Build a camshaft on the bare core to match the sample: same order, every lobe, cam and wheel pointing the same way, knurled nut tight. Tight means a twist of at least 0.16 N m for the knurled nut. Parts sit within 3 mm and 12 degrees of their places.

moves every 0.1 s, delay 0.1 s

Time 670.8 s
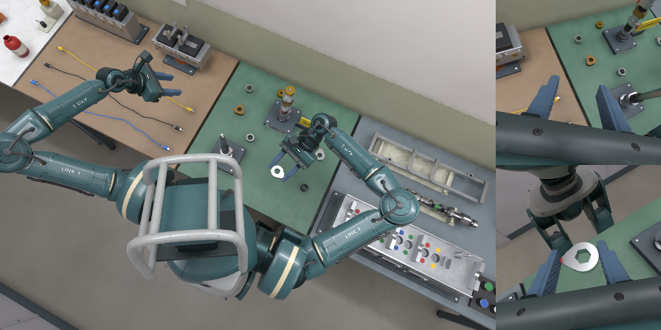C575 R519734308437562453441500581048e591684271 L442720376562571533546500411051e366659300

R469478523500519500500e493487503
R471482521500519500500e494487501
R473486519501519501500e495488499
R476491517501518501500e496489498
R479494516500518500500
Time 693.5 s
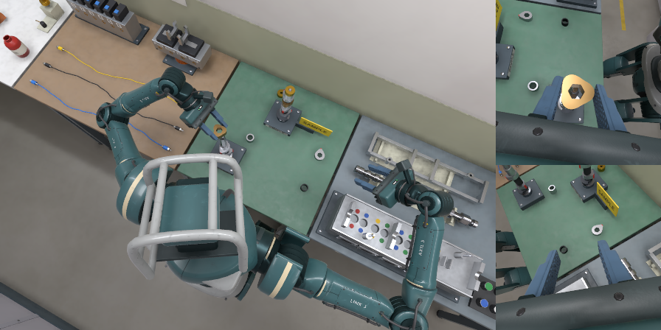C575 R586720301453572552574500568051e597708204 L480726335556572459441500419042e389731354

L502517498
L500515500
L500514500
L499516500
L499521500
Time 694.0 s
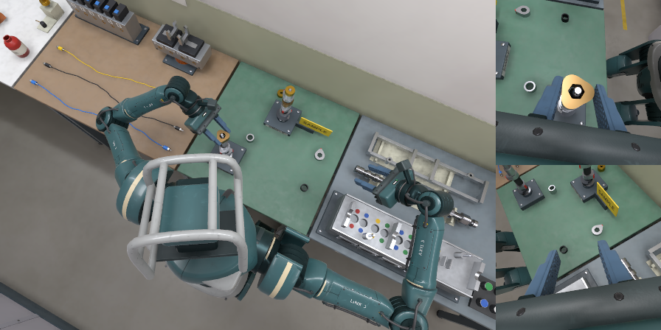C575 R586720301453572552574500568051e597708204 L481735335556572459441500419042e386735351

L500527501
L500527501
L500525501
L500520500
L500513500501500501500
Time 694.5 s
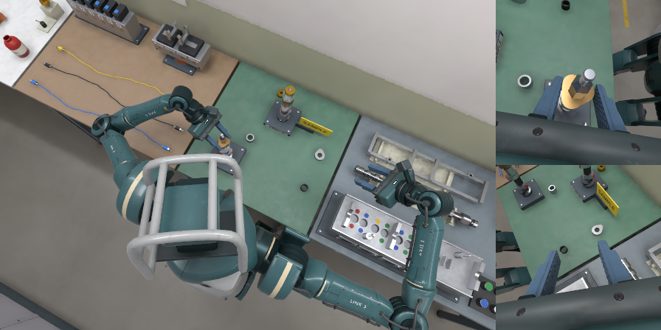C575 R586720301453572552574500568051e597708204 L481749335557571459441500419042e381739346

L500506500
L500505501
hold
hold
L500505500500500501515
hold
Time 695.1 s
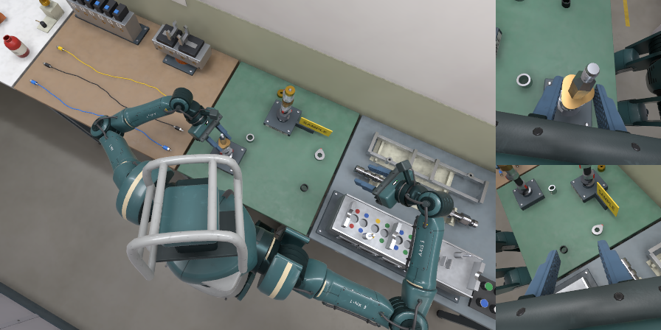C575 R586720301453572552574500568051e597708204 L481749335557571459441500419042e381739346

hold
hold
R496506500498500498497 L495494504
R489519502495501495500 L485485511
R482531503492501493500 L477479517500497500500
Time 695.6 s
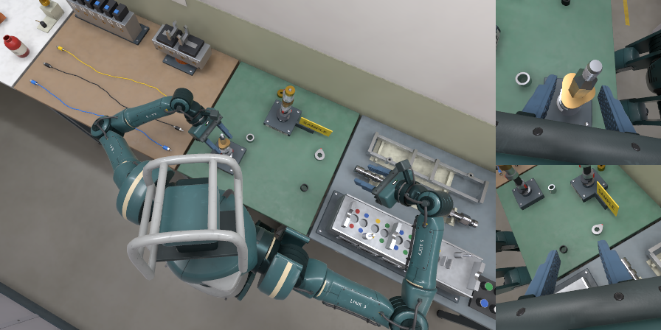C575 R585722301455574550574500567048e597707204 L479749336556572459441500419057e379737345

R476539503490501491500 L474480519500493500500
R473543503489502490500 L475482519500488500500
R472544503489502490500 L478484518500485500500
R472543503488501490497 L481486518500483500497
R473543502488501490500 L483486519500482499500
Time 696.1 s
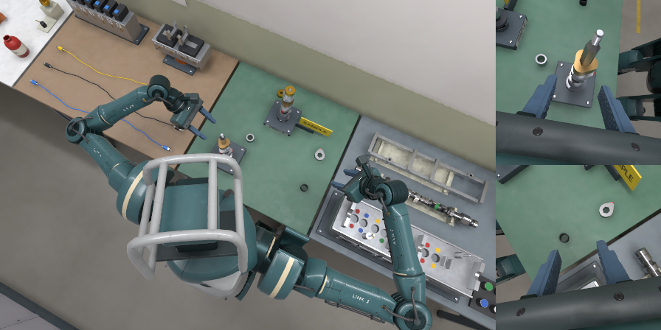C575 R571744303470589535576500566048e600702212 L466739346563572471458500409056e364721335

R474544501488502490500 L483486519500482499500
R475545501488502489500 L484486520501483500500
R478546501488502489500e505490555 L484486521501483500500
R482547501488502489500e501495560 L484486522500482500500
R488543500489502491500 L484486521500482500497
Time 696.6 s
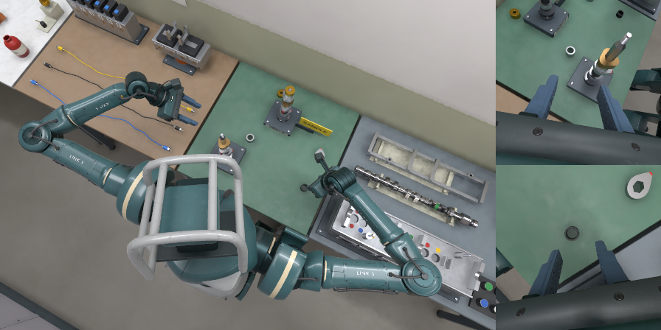C575 R557770304490599512577500563045e603695240 L457732358569572494491500400054e355691319

R494535499491501493500 L483487521500482499500
R498523499494501495500e497508526 L484487520500482499500
R499510500e498506512 L484487520500482500500
Re499502503 L484488520500482500500
R500499500500500500500 L484487519501482500500
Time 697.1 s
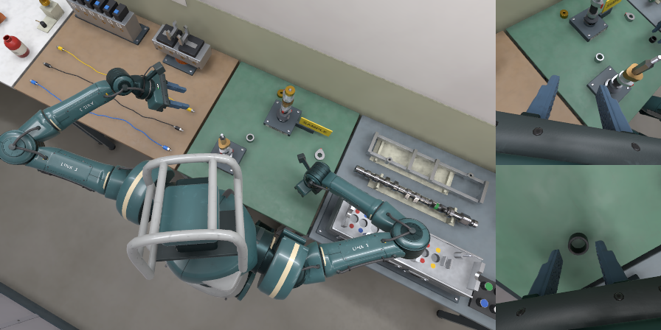C575 R555783303500600500579500562045e601697253 L448724369568572517525500403051e355679308

L486488517501485500500
L489491513500488500500
L493495509500492500500
L497498504500496500500
hold
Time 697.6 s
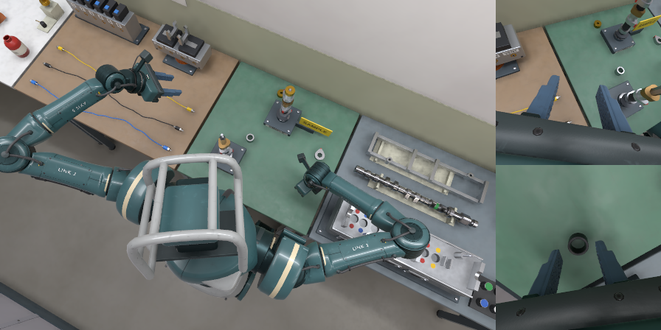C575 R555783303500600500579500562045e601697253 L442720376562571532546500411051e357673303

hold
hold
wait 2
L500501499
hold
hold
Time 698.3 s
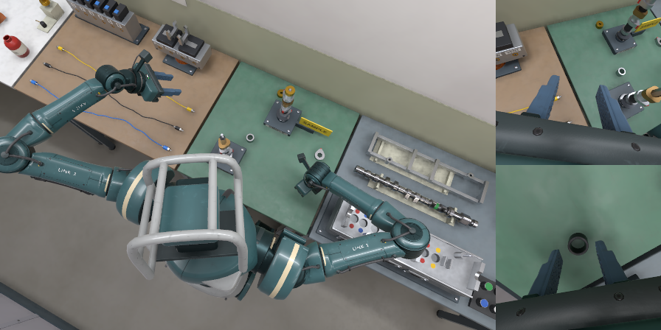C575 R555783303500600500579500562045e601697253 L442720376562572532547500412051e357673303

hold
R500506501
R499512502
R499513502
R499510501
R500506500
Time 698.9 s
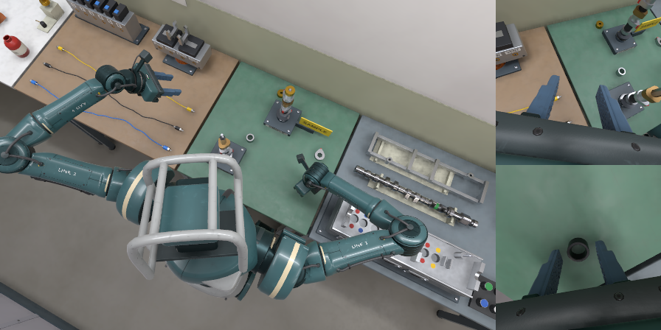C575 R554787304500600500579500562045e601699255 L442720376562572532547500412051e357673303

hold
hold
R500500500500500500477
hold
hold
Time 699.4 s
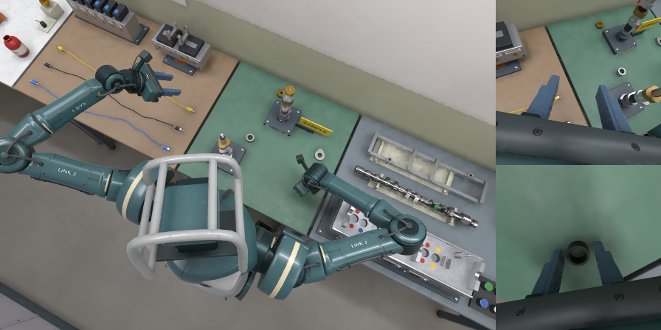C575 R554788304500600500579500562031e601700255 L442720376562572533547500412051e357673303

hold
hold
hold
R500498500
R497485500
R493471502
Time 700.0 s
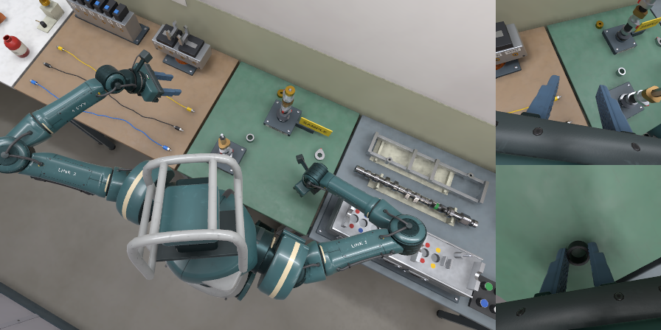C575 R554786304500600500579500562027e601699255 L442720376562572532547500412051e357673303

R481463506
R470462509 L500500500
R464463512e484477530
R462465513e481475532 L500500500e502496499
R461467513e478477532 Le502496499
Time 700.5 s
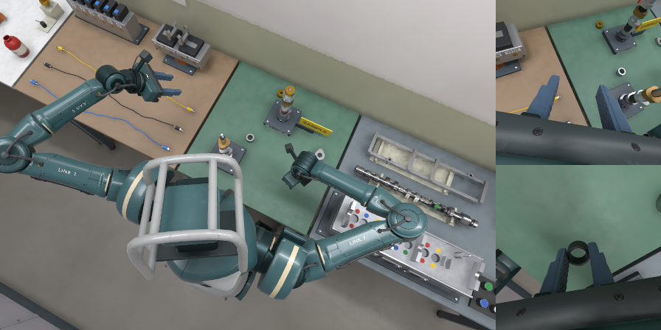C575 R538765310500600500579500562027e595687266 L442720376562572533547500412051e357672303

R461468513
R460467515
R460467515
R461468515
R461468516
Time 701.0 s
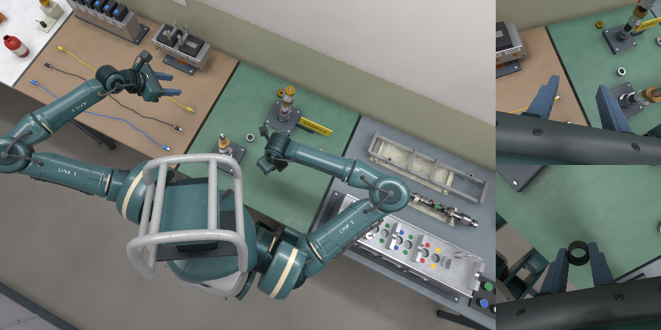C575 R517747318500600500579500562027e580676281 L442720376562572532547500412051e358672303

R461468517e466481521
R462468517500500500500e465481518
R462468517
R461468518
R461469520
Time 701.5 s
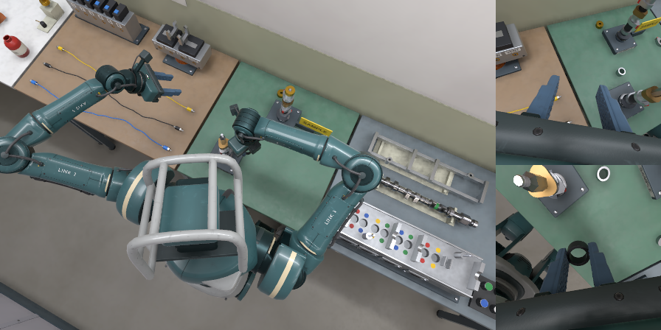C575 R495729327500600500579500562027e561667292 L442720376562572533547500412051e358672303

R462472520
R468483518
R476494514
R487499508
hold
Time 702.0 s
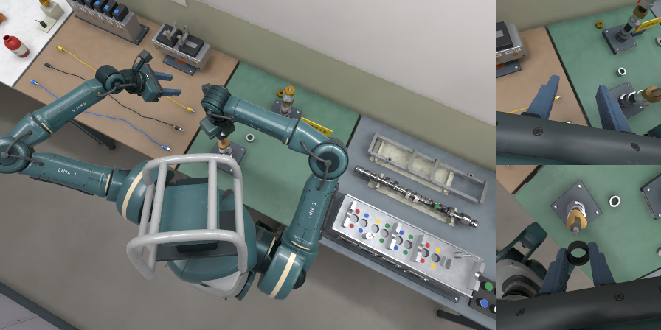C575 R480721336500600500579500562027e545666298 L442720376562572533547500412051e358672303

hold
hold
R498511503
R496522506
R497524505
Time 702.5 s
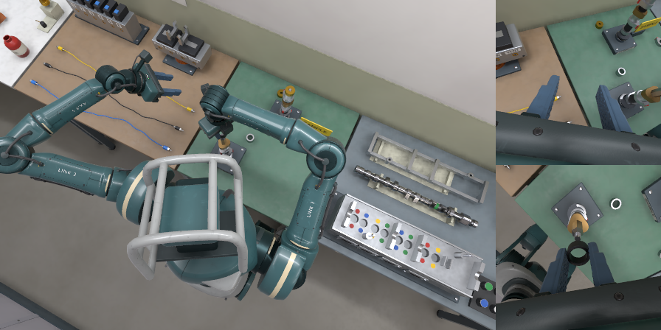C575 R479726337500600500579500562027e544668300 L442720376562572533547500412051e358672303

R499521502
R500518500
R500516500
R500516500
R500517500
